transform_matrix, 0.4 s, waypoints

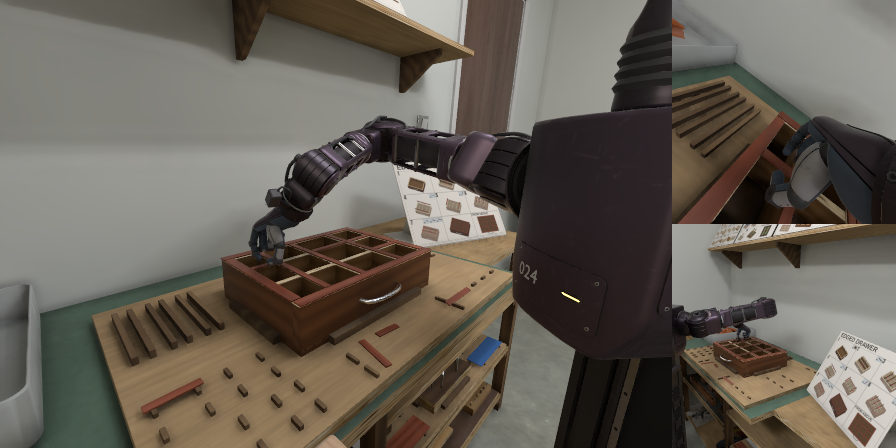R 471 -262 106, 13 13 -98, 70 -71 0, 14, tips 15 20 91, 14 55 92, 6 37 56, -9 35 49, -18 34 45. Base. Camera 370 287 322, -6 -97 -25, -100 6 0
matrix: 0.698 0.704 0.129 0.471 0.692 -0.710 0.132 -0.262 0.185 -0.003 -0.983 0.106; gripper: 0.014; thumb: 0.015 0.020 0.091; index: 0.014 0.055 0.092; middle: 0.006 0.037 0.056; ring: -0.009 0.035 0.049; little: -0.018 0.034 0.045
base: 0.000 0.000 0.000

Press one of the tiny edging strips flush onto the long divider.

matrix: 0.699 0.704 0.129 0.460 0.691 -0.711 0.131 -0.252 0.184 -0.002 -0.983 0.103; gripper: 0.013; thumb: 0.014 0.021 0.091; index: 0.014 0.057 0.091; middle: 0.005 0.036 0.062; ring: -0.009 0.035 0.053; little: -0.018 0.033 0.048
